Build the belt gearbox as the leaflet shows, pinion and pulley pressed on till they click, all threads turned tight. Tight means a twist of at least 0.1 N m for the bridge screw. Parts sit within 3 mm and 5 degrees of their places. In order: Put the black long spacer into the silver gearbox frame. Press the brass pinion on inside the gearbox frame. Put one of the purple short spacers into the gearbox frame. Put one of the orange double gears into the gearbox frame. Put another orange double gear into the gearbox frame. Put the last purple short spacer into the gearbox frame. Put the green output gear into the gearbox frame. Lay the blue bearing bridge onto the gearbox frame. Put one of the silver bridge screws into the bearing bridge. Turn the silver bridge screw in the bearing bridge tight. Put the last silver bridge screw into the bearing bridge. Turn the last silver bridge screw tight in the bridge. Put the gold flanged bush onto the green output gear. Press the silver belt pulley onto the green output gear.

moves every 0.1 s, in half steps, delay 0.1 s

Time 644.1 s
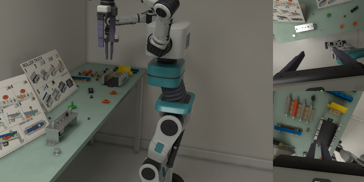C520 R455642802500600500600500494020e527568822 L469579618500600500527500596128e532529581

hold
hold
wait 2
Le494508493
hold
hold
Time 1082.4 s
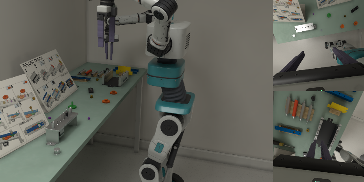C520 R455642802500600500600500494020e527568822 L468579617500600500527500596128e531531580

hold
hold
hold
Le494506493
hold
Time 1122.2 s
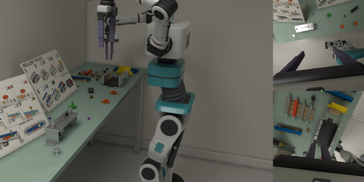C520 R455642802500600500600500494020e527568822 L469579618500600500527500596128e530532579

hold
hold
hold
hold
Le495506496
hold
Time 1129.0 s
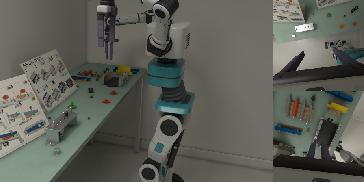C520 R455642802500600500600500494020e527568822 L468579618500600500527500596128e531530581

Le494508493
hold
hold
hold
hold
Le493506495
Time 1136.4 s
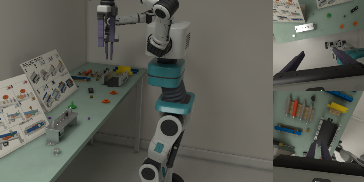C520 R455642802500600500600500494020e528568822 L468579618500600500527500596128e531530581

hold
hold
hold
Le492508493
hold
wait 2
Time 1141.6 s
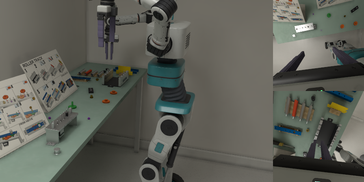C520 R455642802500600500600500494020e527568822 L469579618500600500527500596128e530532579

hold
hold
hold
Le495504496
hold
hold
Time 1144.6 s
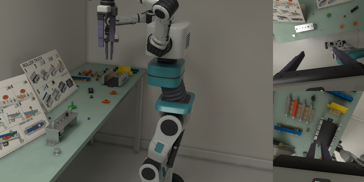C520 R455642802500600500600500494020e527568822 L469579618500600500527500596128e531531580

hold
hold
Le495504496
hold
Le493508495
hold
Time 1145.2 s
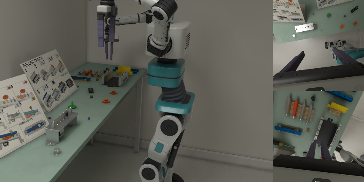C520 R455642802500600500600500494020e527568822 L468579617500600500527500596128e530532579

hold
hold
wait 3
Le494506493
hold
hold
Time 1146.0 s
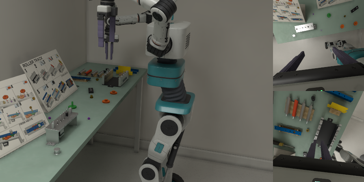C520 R455642802500600500600500494020e528568822 L469578618500600500527500596128e529533578

hold
hold
hold
Le495506496
hold
hold
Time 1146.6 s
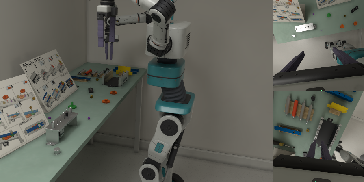C520 R455643802500600500600500494020e527568822 L469579618500600500527500596128e528534577

hold
hold
Le513484511
Le525470525
Le525472525
hold
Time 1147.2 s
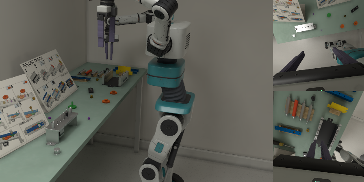C520 R455642802500600500600500494020e527568822 L469579618500600500527500596128e530531580

hold
hold
hold
hold
Le494508493
hold
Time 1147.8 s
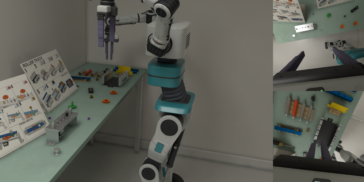C520 R455642802500600500600500494020e527568822 L469579618500600500527500596128e532529581

hold
hold
hold
hold
Le494506493
hold
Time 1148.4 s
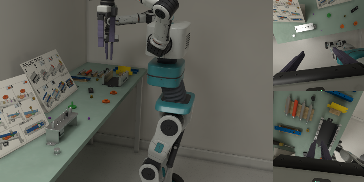C520 R455642802500600500600500494020e528568822 L468579618500600500527500596128e531530581

hold
hold
hold
Le495506496
hold
Le494508493
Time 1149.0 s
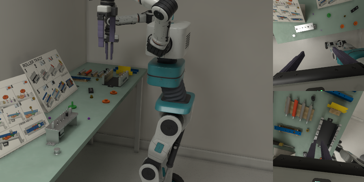C520 R455643802500600500600500494020e527568822 L469579618500600500527500596128e530532579

hold
hold
hold
hold
Le495506496
hold
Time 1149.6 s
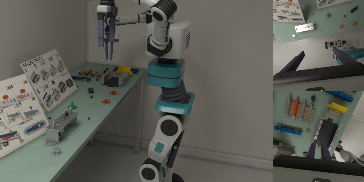C520 R455642802500600500600500494020e527568822 L469579618500600500527500596128e529533578

hold
hold
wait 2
Le493506495
hold
hold
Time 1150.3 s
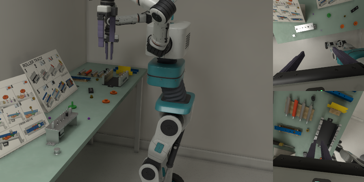C520 R455642802500600500600500494020e528568822 L469578618500600500527500596128e528534578

hold
hold
Le505494504
Le517480517
Le525470525
Le520478521
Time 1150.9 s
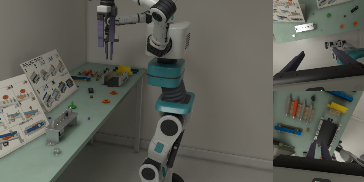C520 R455642802500600500600500494020e527568822 L468579617500600500527500596128e529532579

hold
hold
hold
hold
hold
hold
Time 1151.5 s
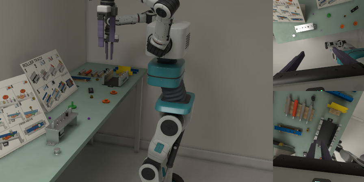C520 R455642802500600500600500494020e527568822 L469579618500600500527500596128e532529582

Le494506493
hold
hold
hold
hold
Le494506493
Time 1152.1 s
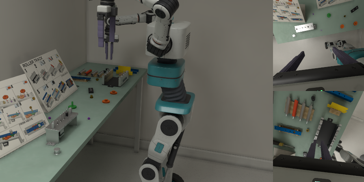C520 R455642802500600500600500494020e527568822 L468579618500600500527500596128e531530581

hold
hold
hold
hold
Le493508495
hold
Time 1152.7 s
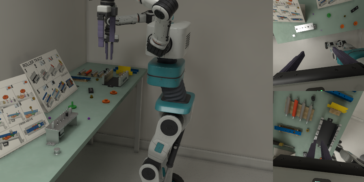C520 R455642802500600500600500494020e527568822 L469579618500600500527500596128e531531580

Le494508493
hold
hold
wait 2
Le495504496
hold
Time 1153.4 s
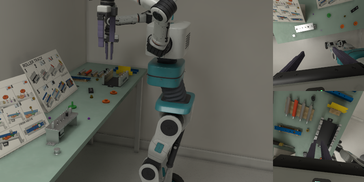C520 R455642802500600500600500494020e528568822 L468579618500600500527500596128e529533579

hold
hold
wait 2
Le493508495
hold
hold
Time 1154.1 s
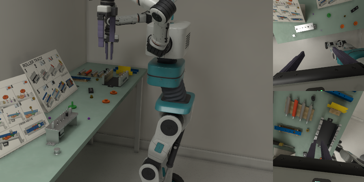C520 R455643802500600500600500494020e527568822 L469579618500600500527500596128e528534578

hold
hold
hold
Le510488508
Le522474521
Le525472525
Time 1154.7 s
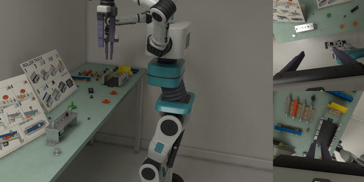C520 R455642802500600500600500494020e528568822 L468579617500600500527500596128e529533578

hold
hold
hold
hold
hold
Le496506494
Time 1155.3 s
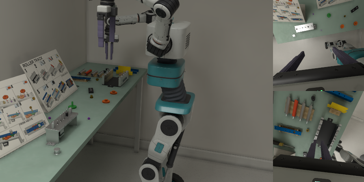C520 R455642802500600500600500494020e527568822 L468579617500600500527500596128e532530581

hold
hold
hold
hold
hold
Le492508493
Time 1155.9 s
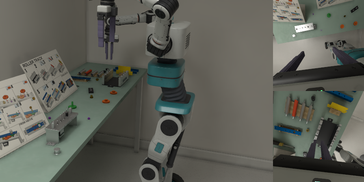C520 R455642802500600500600500494020e527568822 L469579618500600500527500596128e531530580

hold
hold
hold
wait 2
Le492508493
hold
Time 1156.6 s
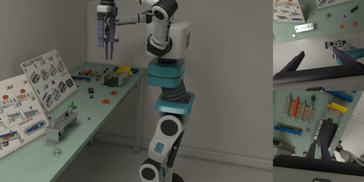C520 R455642802500600500600500494020e527568822 L469579618500600500527500596128e530531580

hold
hold
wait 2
Le493508495
hold
hold
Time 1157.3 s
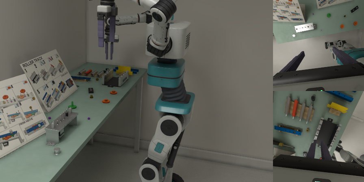C520 R455643802500600500600500494020e527568822 L469579618500600500527500596128e529533578

hold
hold
hold
Le495506496
hold
hold
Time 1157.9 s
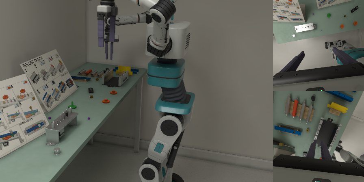C520 R455642802500600500600500494020e528568822 L469579618500600500527500596128e528534578

hold
hold
Le514482514
Le527468525
Le524474522
hold
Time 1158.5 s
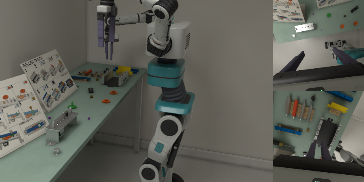C520 R455642802500600500600500494020e527568822 L468579618500600500527500596128e531531580

hold
hold
hold
Le494506493
hold
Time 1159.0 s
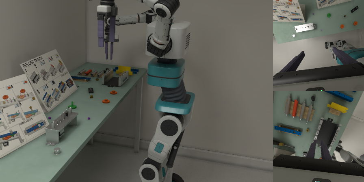C520 R455642802500600500600500494020e527568822 L469578618500600500527500596128e532529581

hold
hold
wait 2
Le494508493
hold
hold
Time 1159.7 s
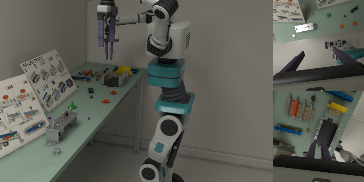C520 R455643802500600500600500494020e527568822 L469579618500600500527500596128e531531580

hold
hold
Le493506495
hold
Le494508493
hold
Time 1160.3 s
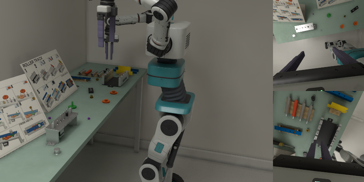C520 R455642802500600500600500494020e528568822 L468579617500600500527500596128e530532579

hold
hold
hold
Le495506496
hold
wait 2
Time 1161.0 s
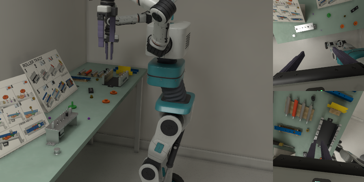C520 R455642802500600500600500494020e528568822 L469579617500600500527500596128e528533578

hold
hold
Le493506495
hold
hold
hold
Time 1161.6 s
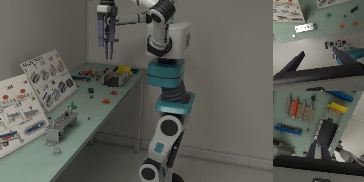C520 R455642802500600500600500494020e528568822 L468579618500600500527500596128e528534577

hold
Le514484514
Le527470525
Le524472522
hold
hold
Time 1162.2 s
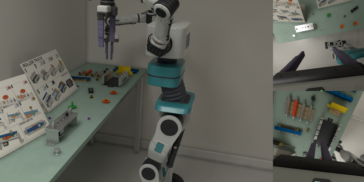C520 R455642802500600500600500494020e527568822 L469578618500600500527500596128e532530581

hold
hold
hold
hold
Le495506496
hold
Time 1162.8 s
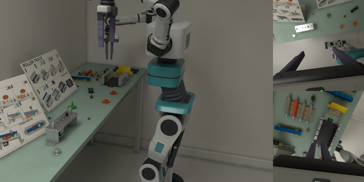C520 R455642802500600500600500494020e527568822 L469579618500600500527500596128e532529581

hold
hold
hold
Le495506496
hold
Le492508493
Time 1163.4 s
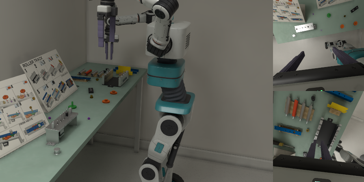C520 R455643802500600500600500494020e528568822 L469579618500600500527500596128e531531580

hold
hold
hold
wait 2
Le495506496
hold
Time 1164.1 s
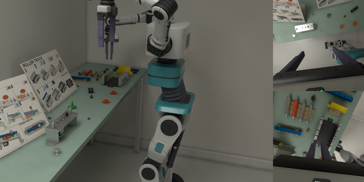C520 R455642802500600500600500494020e528568822 L469579618500600500527500596128e530532579

hold
hold
hold
Le495504496
hold
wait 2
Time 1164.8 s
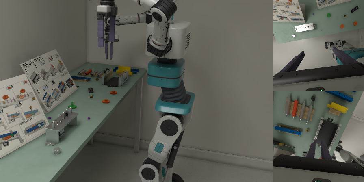C520 R455642802500600500600500494020e528568822 L468579618500600500527500596128e529533578

Le495506496
hold
hold
Le495504496
hold
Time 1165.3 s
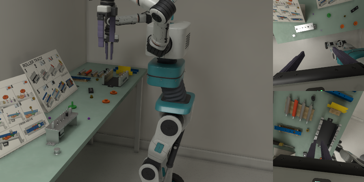C520 R455642802500600500600500494020e527568822 L469579617500600500527500596128e528534578

hold
hold
hold
Le513484511
Le525470525
Le525472525
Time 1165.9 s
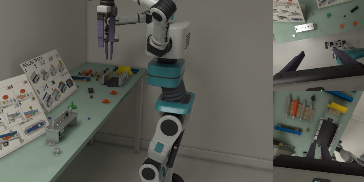C520 R455642802500600500600500494020e527568822 L468579617500600500527500596128e529533578

hold
hold
hold
hold
hold
Le494508493
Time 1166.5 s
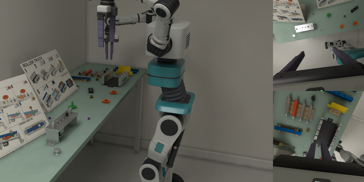C520 R455642802500600500600500494020e527568822 L468579617500600500527500596128e532529581

hold
hold
hold
hold
hold
Le494506493
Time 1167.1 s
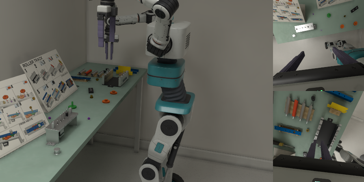C520 R455642802500600500600500494020e528568822 L468579618500600500527500596128e531530580

hold
hold
hold
hold
Le495506496
hold
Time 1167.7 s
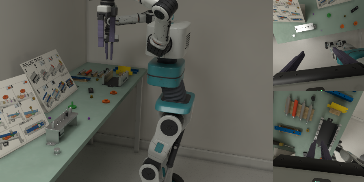C520 R455642802500600500600500494020e527568822 L469579618500600500527500596128e530531580

Le493508495
hold
hold
hold
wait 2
Le495504496
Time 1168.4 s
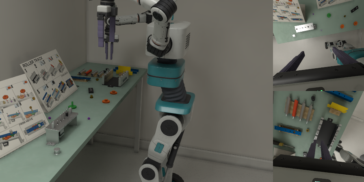C520 R455642802500600500600500494020e528568822 L468579618500600500527500596128e529533579

hold
hold
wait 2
Le495506496
hold
hold
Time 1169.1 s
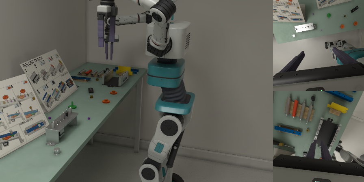C520 R455642802500600500600500494020e527568822 L469579618500600500527500596128e528534578

hold
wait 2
Le516480515
Le527468525
Le522476521
hold
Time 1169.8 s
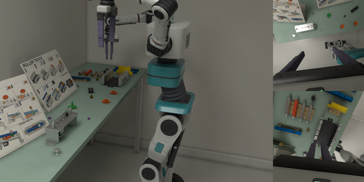C520 R455642802500600500600500494020e527568822 L468579617500600500527500596128e531530580

hold
hold
hold
Le496506494
hold
